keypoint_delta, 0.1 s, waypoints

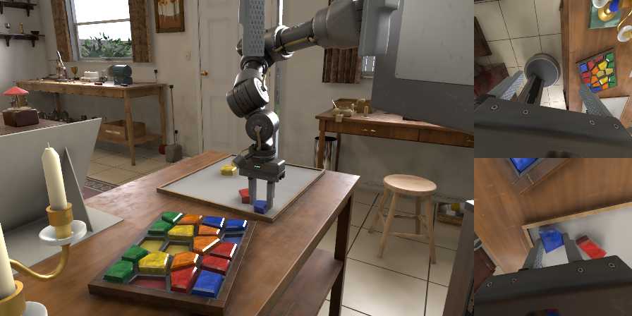R 64 372 815, 0 100 -1, -86 0 51, 38. L 54 -12 285, 0 100 0, -64 0 77, 110. Base. Camera 406, 0 29 96, 100 0 0

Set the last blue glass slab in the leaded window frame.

R500469496491500508507499499 L500500500502501500501500499 B500500500
